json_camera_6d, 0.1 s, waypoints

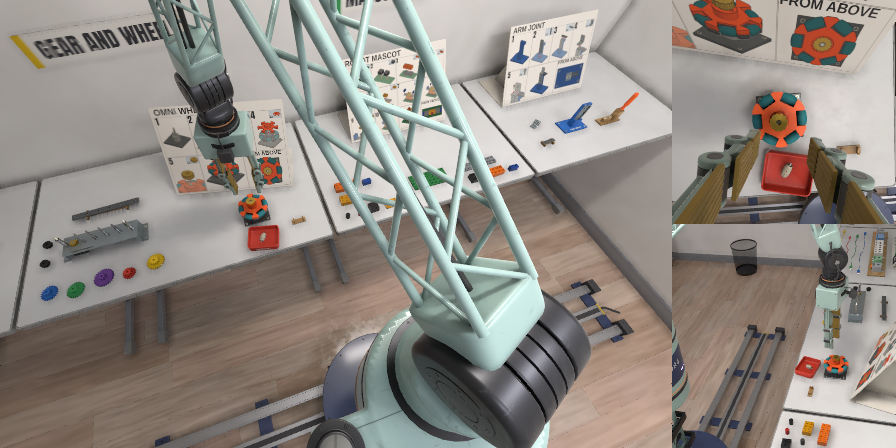R -270 -116 923, -1 49 87, 99 -9 6, 59. Camera 919, 0 -50 -87
{"arm": {"position": [-0.270, -0.116, 0.923], "rotation": [-0.108, -0.866, 0.488, 0.994, -0.091, 0.060], "gripper": 0.059}}

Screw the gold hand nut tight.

{"arm": {"position": [-0.266, -0.119, 0.907], "rotation": [-0.118, -0.859, 0.498, 0.993, -0.103, 0.058], "gripper": 0.080}}
